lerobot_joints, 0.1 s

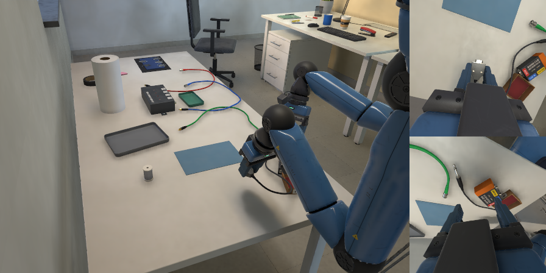R joints -29 42 66 21 -109 89, 544 130 87, -21 28 -94, -80 -60 0, 75. L joints 16 -6 136 1 -107 -3, 422 312 87, 39 9 -92, 22 -98 -1, 30. Torso joints 596. Base. Camera -235 633 643, 82 -23 -53, -27 -96 1
{"right_j1.pos": -29.1, "right_j2.pos": 41.9, "right_j3.pos": 65.9, "right_j4.pos": 21.1, "right_j5.pos": -109.3, "right_j6.pos": 89.3, "right_grip.pos": 80, "left_j1.pos": 16.5, "left_j2.pos": -6.0, "left_j3.pos": 136.0, "left_j4.pos": 1.2, "left_j5.pos": -106.6, "left_j6.pos": -3.2, "left_grip.pos": 32, "t1.pos": 596.2, "forward.pos": 0.0, "left.pos": 0.0, "turn_left.pos": 0.0}

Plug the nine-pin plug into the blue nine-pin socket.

{"right_j1.pos": -29.1, "right_j2.pos": 41.9, "right_j3.pos": 65.8, "right_j4.pos": 21.1, "right_j5.pos": -109.3, "right_j6.pos": 89.3, "right_grip.pos": 80, "left_j1.pos": 5.2, "left_j2.pos": -8.5, "left_j3.pos": 138.5, "left_j4.pos": -4.1, "left_j5.pos": -107.0, "left_j6.pos": 8.1, "left_grip.pos": 0, "t1.pos": 596.2, "forward.pos": 0.0, "left.pos": 0.0, "turn_left.pos": 0.0}
